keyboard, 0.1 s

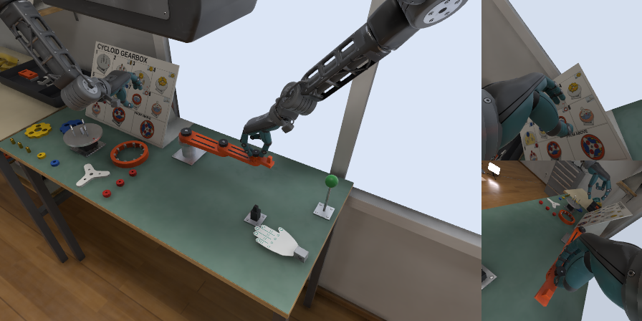R 44 624 753, 0 100 0, -93 0 37, 17, tips 14 30 124, 24 61 125, 6 63 125, -10 41 59. L -347 537 935, 15 85 51, -24 53 -82, 52, tips 15 -14 124, 24 -81 126, 7 -80 125, -10 -40 66. Base. Camera 1555, 0 66 75, 100 0 0

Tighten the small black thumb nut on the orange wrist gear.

R> e3 x15
